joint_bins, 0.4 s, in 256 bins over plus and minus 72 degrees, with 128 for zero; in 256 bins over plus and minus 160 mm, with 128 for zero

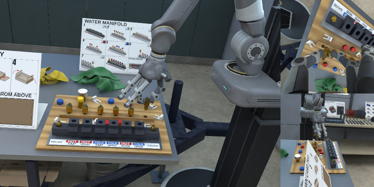R joints 5 16 9 134 -10 28 -20, 461 35 129, 10 3 -99, 94 33 11, 19, tips 0 -22 175, 30 110 169, 0 20 177, -30 110 169. Torso joints 837. Camera 699 988 707, -18 -85 -49, -98 15 10

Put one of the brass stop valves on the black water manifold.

109 134 129 113 120 139 148 7 128 128 128 128 122 131 128 128 128 128 122 131 128
